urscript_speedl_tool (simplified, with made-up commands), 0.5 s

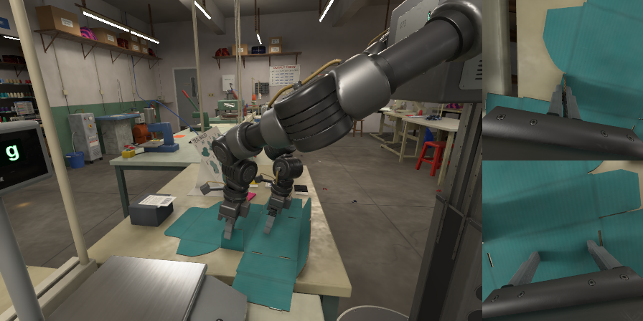R 87 437 715, -26 96 8, 28 0 96, 92. L -48 399 597, -18 98 6, 29 0 96, 5. Base. Camera 454, -1 28 96, 100 3 0

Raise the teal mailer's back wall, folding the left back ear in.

right: speedl(in_tool([0.000, 0.000, 0.000, 0.00, 0.00, 0.00]), a=5)
right: rq_move(42)
left: speedl(in_tool([-0.004, -0.001, -0.005, 0.01, 0.01, 0.00]), a=5)
left: rq_move(250)
set_base([0.000, 0.000, 0.000])
